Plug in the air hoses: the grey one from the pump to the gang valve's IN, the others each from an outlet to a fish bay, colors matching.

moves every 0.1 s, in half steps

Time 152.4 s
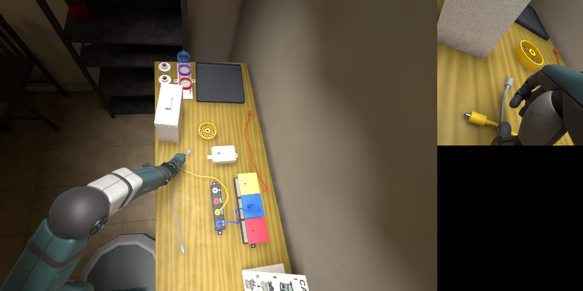C565 R488741325498600502558500582015t517526607i517567608m506544574e450613260

hold
R501500498
hold
hold
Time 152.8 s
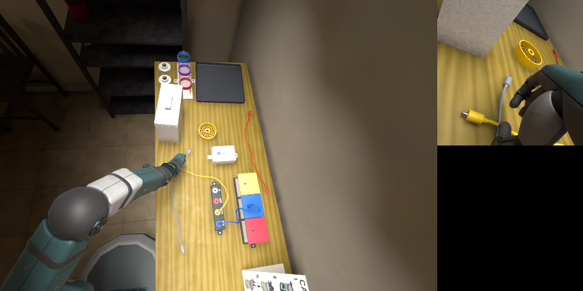C565 R489740324499600501557500582015t517526607i517567608m506544574e450612260

R497502501498496499500
R494508503498492496500
R486516508495486493500
R481522510494480490500
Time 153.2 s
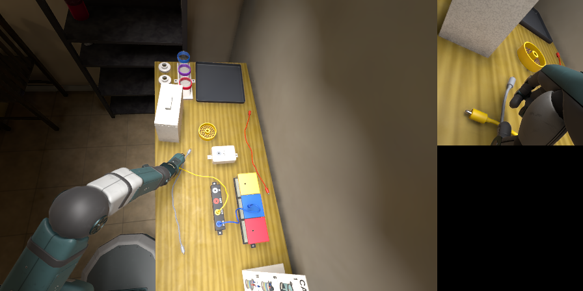C565 R487742325502600499553500585015t517526607i517567608m506544574e450614261

R477526512494476487500
R475528511494474487500
R481528510495478488500
R486530508498486492500
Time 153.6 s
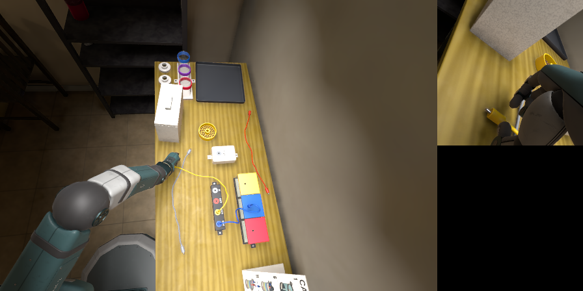C565 R483748327511599496537500593015t517526607i517567608m506544574e448618265

R492530507499494497500
R499528506499500502500
R504516514503510506500
R507506520506518513500
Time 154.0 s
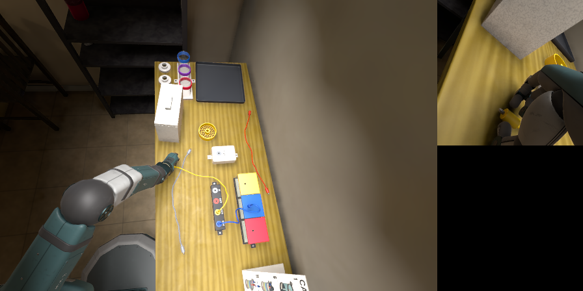C565 R483753329511599496537500593015t517526607i517567608m506544574e449623267

R512500528509524517500
R514500531510528519500
R516500532511530520500
R517500531512530519500
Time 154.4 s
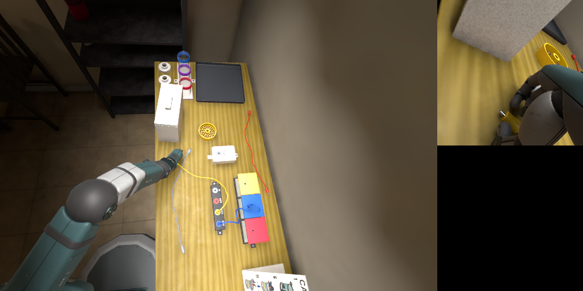C565 R485753336497600502555500584015t517526607i517567608m506544574e450627268

R519500527513530517500
R521500528514528515500
R521502524513526514500
R517498519512522511500
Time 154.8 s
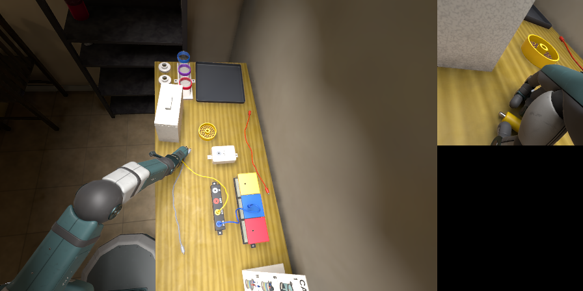C565 R489754342486598513571500570015t517526607i517567608m506544574e451631268

R511482509508514507500
R504468498
R504460481497494494500
R509460468493486489500
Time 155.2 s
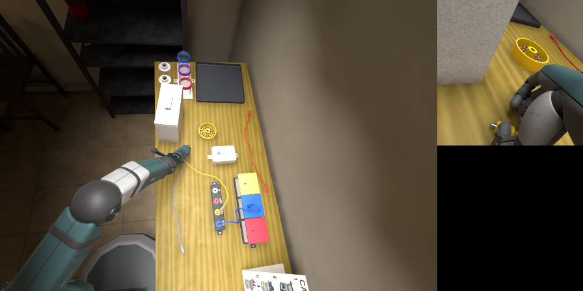C565 R490748342486598517574500567015t517526607i517567608m506544574e451627267

R513464461488484489500
R513468461486482488500
R510476471489486491500
R505486482492490493500
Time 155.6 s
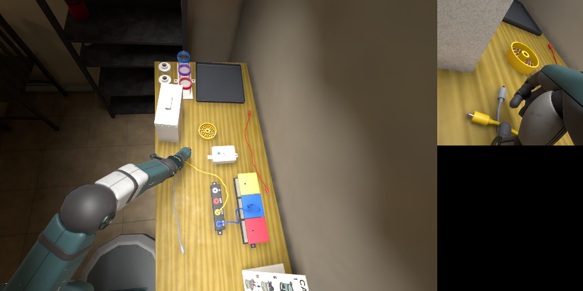C565 R493741334493599507566499575015t517526607i517567608m506544574e452618263

R503494490
hold
hold
hold
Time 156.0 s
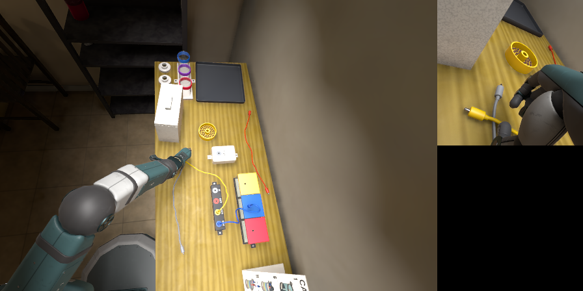C565 R493740333494600506564500577015t517526607i517567608m506544574e452617262

R497512505498498499500i500499500
R497522510497494498500t500503499i500497499m500500499
R497534514498492496500t500501500i500499500m500500501
R496540516499490495500t500504499i500496499m500500499
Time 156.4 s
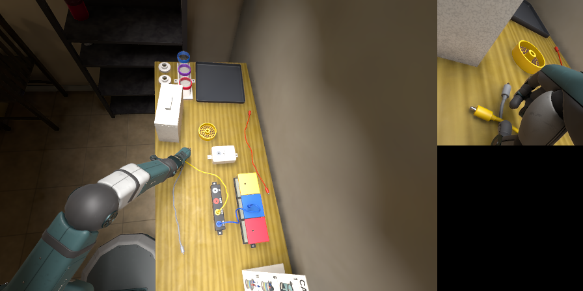C565 R493746335496600504561500579012t517528606i517566608m506544574e452621264

R495540513498492496500t500499500i500500501m500500501
R498534508497494498500t500501500i500501500
R498526503i500501500
R499522502
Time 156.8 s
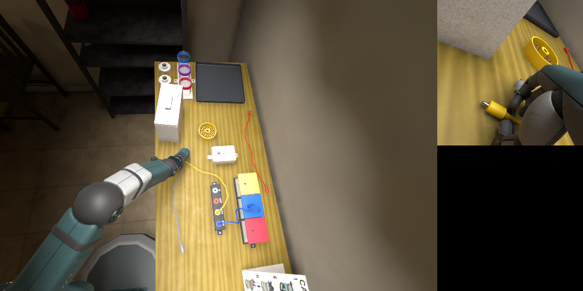C565 R492753336497600501558501582011t517529606i518566608m506544575e453628266

R500512500
Rt500499500
R498506499500500500500
hold
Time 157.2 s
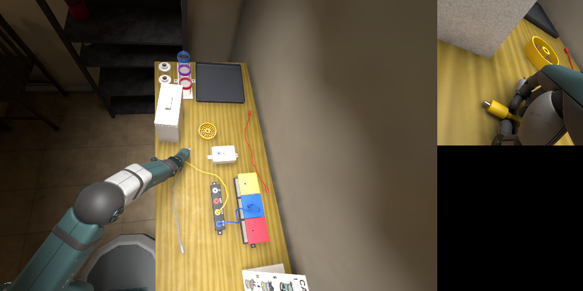C565 R492753336498600502557499582011t517528606i518565607m506543575e453629267

hold
R499502497t500505500i500496501
R500500496
Ri500495500
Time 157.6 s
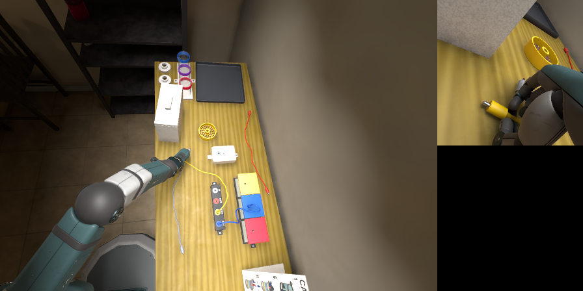C565 R493753336498600502557499582006t517532606i518563608m506543575e453629266

Ri501495500
Rt500501500i501494500
Rt500502500
Rt500497500i500494499
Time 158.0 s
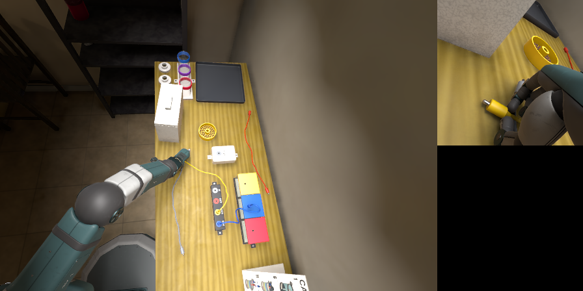C565 R493753336498600502558500582002t517534606i518558609m506543575e453629266

Ri500494499
Ri501494499
Ri501495499
Ri501495499
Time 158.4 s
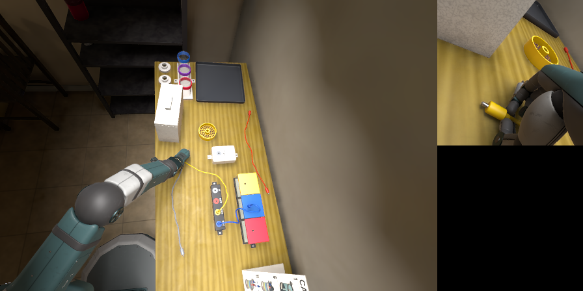C565 R493753336498600502558500582003t517531606i519553608m506543575e453629266

Ri500495499
Ri500496499
Rt500503499m500500499
Rt501511496i502492495m500500497
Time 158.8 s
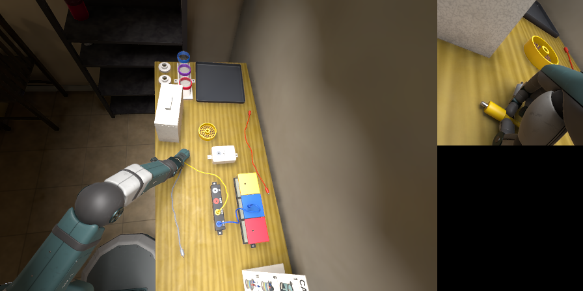C565 R492753336497600502558500582000t517531606i519550608m506543574e453629266

Rt502517492i503487490
Rt502519490i504484488m500500497
Rm500500497
Rt501516491i503485489m500500497
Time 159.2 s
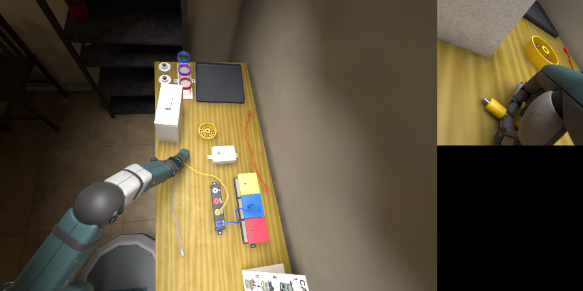C565 R492753336497600502558500582000t518535606i519550608m506544570e453629266

Rt501513493i503487491m500500497
Rt500510495i502489493m500500497
Rt500509496i502491494
Rt500505497i501497496m500500501
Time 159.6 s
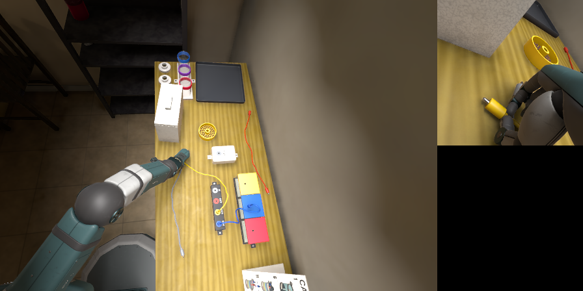C565 R492753336497600502558500582000t518535607i519550608m506544567e453629266

Rt500499500i499508499m500499504
Rt499496500i498513500m500498505
Rt500495501i498513501m500499504
Ri498511501
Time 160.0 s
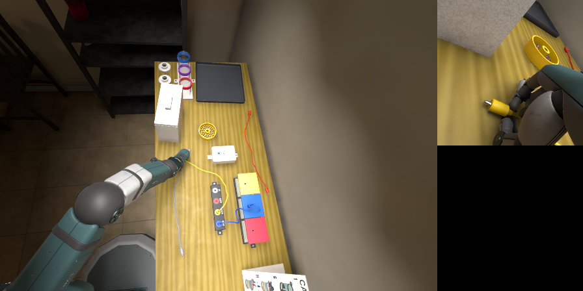C565 R492753336497600502558500582007t517531607i518563608m506542572e453629266

Rt500499500m500501502
Rm500501502
hold
R500504500
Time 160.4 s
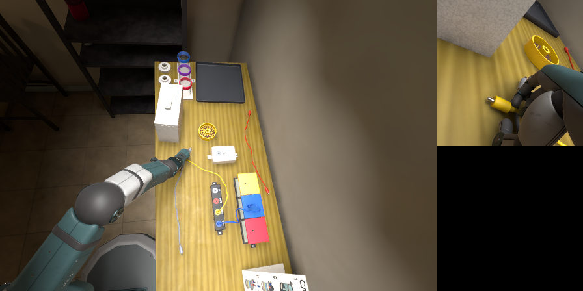C565 R492753336497600502558500582010t517530606i517567608m506543574e453629266

Ri500499500
R500504500i500498500
hold
Ri500497500
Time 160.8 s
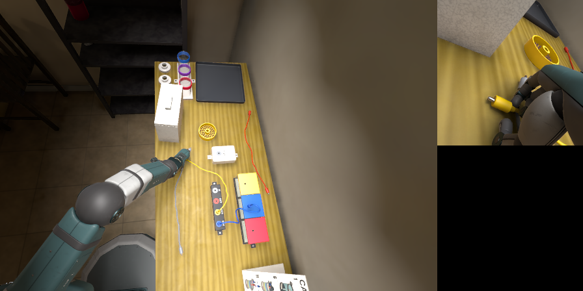C565 R493754336498600502558500582010t517530606i517566608m506543574e453629267

hold
Ri500498500
Rt500504500i501495500
hold
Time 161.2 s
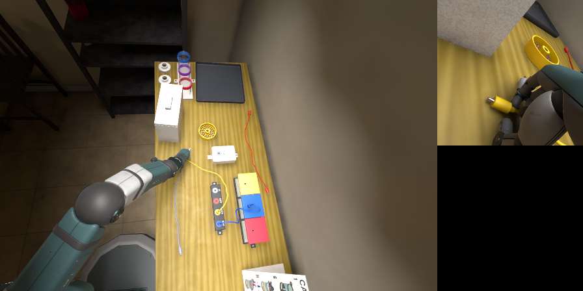C565 R493754336498600502558499582007t517532607i518564608m506543574e453629267

Ri501495500
Ri500494500
Rt500501500i500494500
R498504499t500496500i501494499
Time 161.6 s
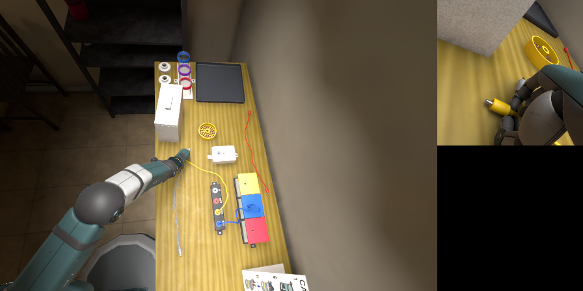C565 R493753336498600502558499582002t517534607i518560609m506543574e453629267

Ri501494499
Ri501494499
Ri501494499
Rt500503499i500497498
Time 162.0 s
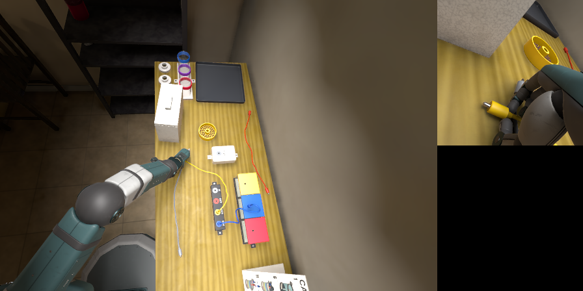C565 R493753336498600502558499582004t517531606i519555608m506543574e453629267

Rt501510496i501493495m500500497
Rt500505500i499500500m500501500
Rt500501501i500501501
Rt500505498i501494498m499500500
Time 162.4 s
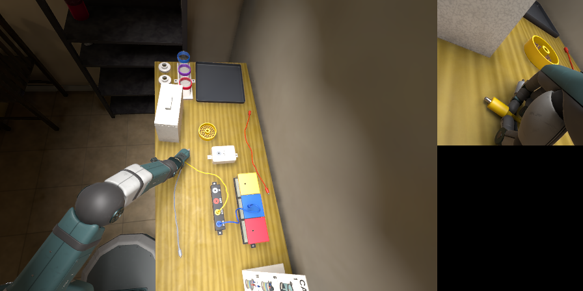C565 R492753336498600502558499582000t517535606i519555608m507544574e453629267

Rt502512493i503487493m500500497
Rt502517490i503483489
Rm500500497
Ri503485490m500500497
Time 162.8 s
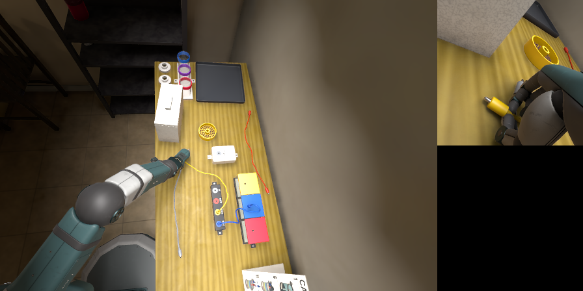C565 R493753336498600502558499582000t518537605i520552607m506544570e453629267

Rm500500497
Rm500500497
Rm500500497
Rm500500497
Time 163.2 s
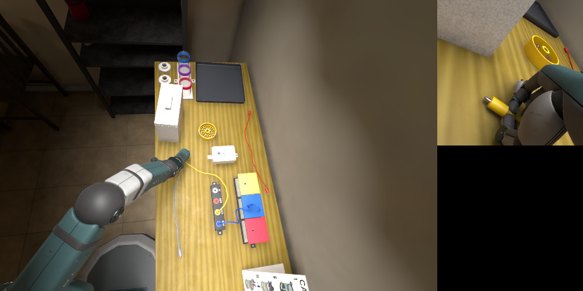C565 R493753336498600502558499582000t518537605i520552607m506544566e453629267

Rm500500497
hold
Rm500501498
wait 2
R498496499
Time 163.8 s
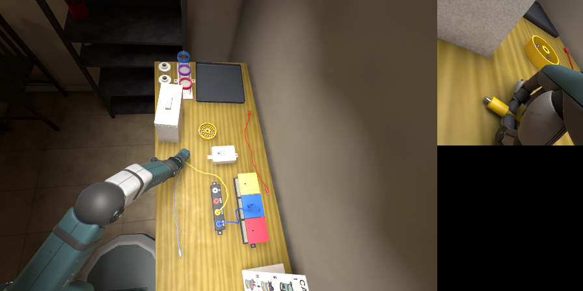C565 R493753336498600502558499582000t518537605i520552607m506545563e453629267

R498486499
R501470498
R503454499
R507446495499498497500
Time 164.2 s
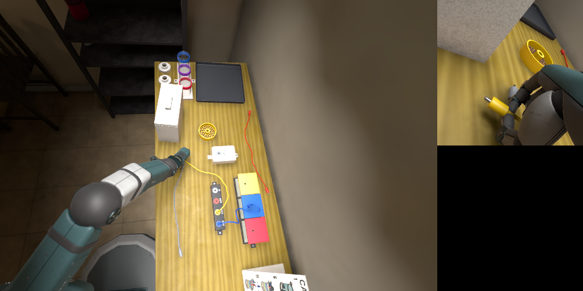C565 R493748336498600502558500582000t518537605i520552607m506545563e452624265

R514444492499494495500
R529442486495490488500
R546444476492484482500
R557448468491480476500
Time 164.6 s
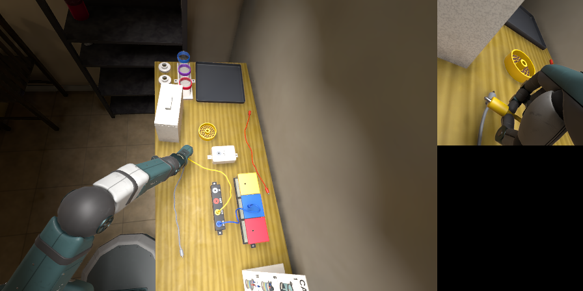C565 R499736332506600499551498586000t518537605i520552607m506545563e452615260

R563454467490478473500
R567458464488476472500
R567460464486478471500
R567460464487478474500
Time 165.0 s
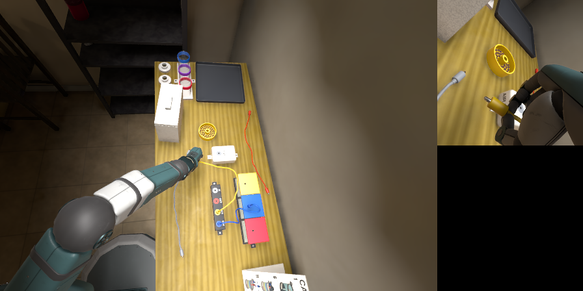C565 R513726325527596494535496594000t518537605i520552607m506545563e455610255

R567458464485478473500
R564460465485478473500
R564460465485480473500
R564460465484480472500
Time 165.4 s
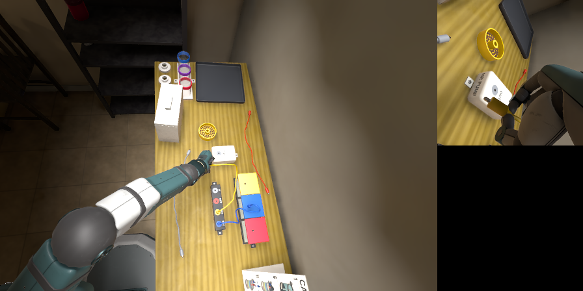C565 R528717318546588490519501598000t518537605i520552607m506545563e458606249

R564460465484480472500
R565460463483482474500
R562462464481482473500
R558464467482482476500
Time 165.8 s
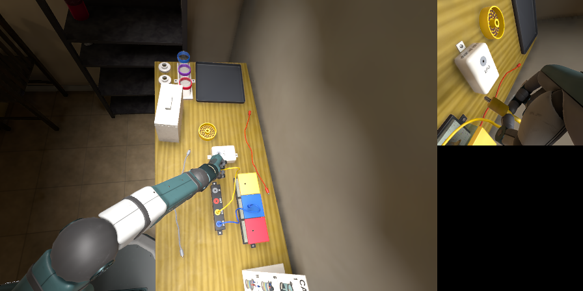C565 R542708310565575488506512599000t518537605i520552607m506545563e460604244

R551468472485486478500
R540476479487490483500
R527484485491492488500
R515492490
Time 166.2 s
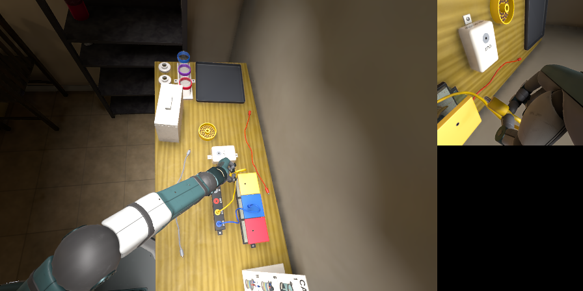C565 R551702306575565487499521598000t518537605i520552607m506545563e462603242

hold
hold
hold
R503502499500500496500
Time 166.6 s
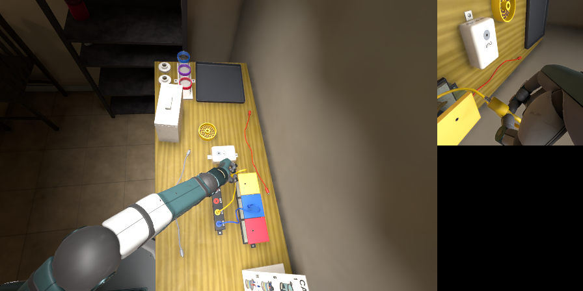C565 R552702305575564487499521598000t518537605i520552607m506545563e462603241

R508502498502500492500
R518504497505500487500
R525508496509498480500
R533512494510498474500
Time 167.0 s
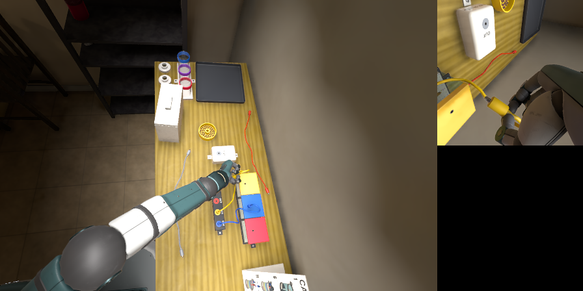C565 R556703305583556491500516599000t518537605i520552607m506545563e464605242

R539514492511498469500
R541512493512498468500
R541514493513500466500
R538516494510500467500
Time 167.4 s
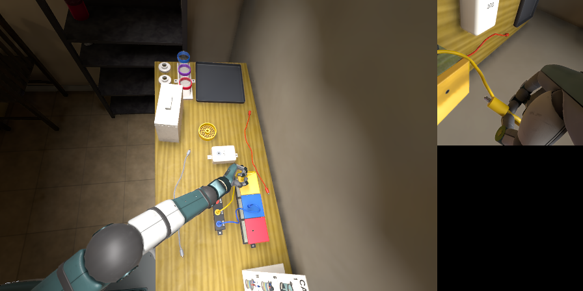C565 R565705303594535495502507600000t518537605i520552607m506545563e469613243

R534518492509500468500
R525524493508500474500
R514532496506500481500
R505532499505500487500
